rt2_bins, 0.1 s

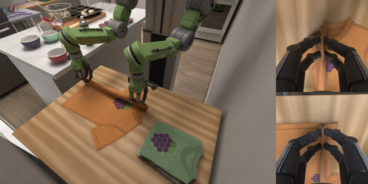R 423 -234 57, 0 2 -100, -100 -6 0, 0, tips 18 -6 147, 18 10 148, -18 9 148, -18 -7 148. L 400 131 68, -1 3 -100, 100 6 0, 0, tips 19 7 147, 18 -9 148, -18 -8 147, -18 8 147. Base. Camera 759 373 578, -57 -39 -72, -55 83 -2

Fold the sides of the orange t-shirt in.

0 133 128 133 129 129 127 255 128 128 128 128 128 128 128 128 128 128 128 128 134 128 134 130 128 127 255 128 128 128 128 128 128 128 128 128 128 128 128 128 128 128
